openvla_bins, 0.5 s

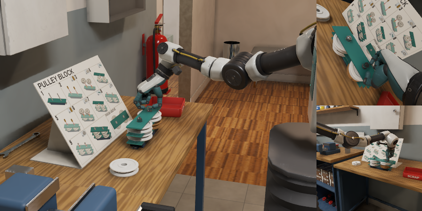R -36 17 1645, 0 95 32, -98 7 -21, 14, tips 17 26 106, 17 67 107, 6 43 74, -10 40 66, -22 39 60. Base. Camera 1485, 0 -95 -33

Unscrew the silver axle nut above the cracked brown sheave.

134 132 108 128 128 128 37 129 128 128 128 127 128 128 128 128 128 128 128 128 128 128 128 128 128
